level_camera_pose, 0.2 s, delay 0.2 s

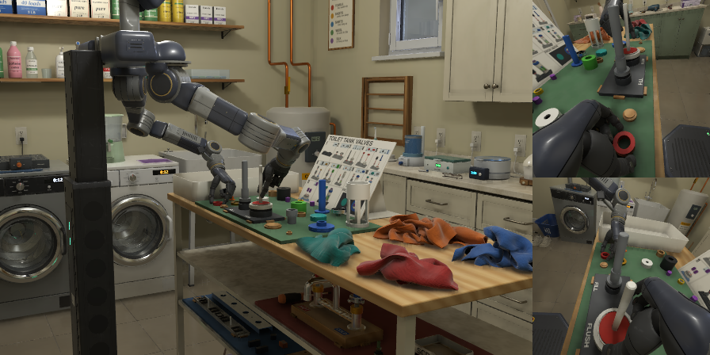R -18 345 1983, -41 91 -5, -13 0 99, 49, tips 15 3 124, 15 90 126, 6 44 67, -10 41 58, -22 40 53. L -185 425 2225, -25 88 -39, -84 0 54, 27, tips 15 -19 124, 15 -77 125, 6 -44 74, -10 -40 66, -21 -39 59. Base. Camera 451, 0 15 99, 100 0 0
R496586746459591495487500599049t500500500i500500500m500500500r500500500l500500500 L454606806475588461416500554027t500500500i500500500m500500500r500500500l500500500 B500500500

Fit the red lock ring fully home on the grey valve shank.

R496586746458591495487500599050t500499500i500501500m500500507r500500505l501499505 L454606806475588461416500554022t499497500i500504500l500500499
